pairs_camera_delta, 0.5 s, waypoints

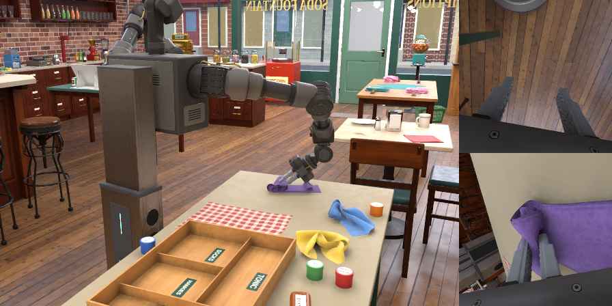R 225 124 1911, -77 60 22, 64 75 17, 11. L -254 -175 2188, 0 96 26, -86 -14 50, 59. Base. Camera 657, 0 -96 -26

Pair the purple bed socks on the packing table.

R: position x=-5 y=-5 z=-1 rotation rx=+0.1 ry=-0.1 rz=+0.0 grip=+18 | L: position x=+0 y=+0 z=+0 rotation rx=-0.1 ry=+0.0 rz=-0.2 | base forward=+0 left=+0 turn_left=+0.0
